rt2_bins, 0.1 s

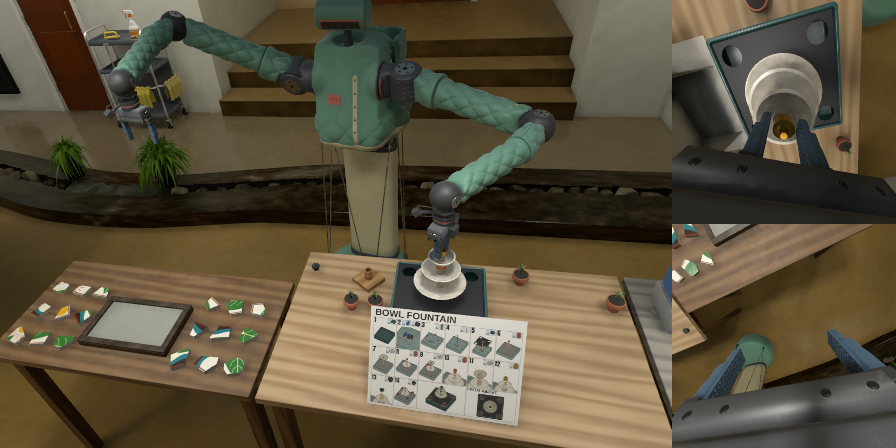R 700 -577 542, 0 0 -100, 0 -100 0, 110. L 724 530 286, 0 0 -100, -96 29 0, 34. Base. Camera 1815 702 1263, -71 -34 -62, -37 92 -9

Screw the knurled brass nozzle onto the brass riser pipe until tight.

0 128 128 128 128 128 128 0 129 128 128 128 128 169 176 128 128 128
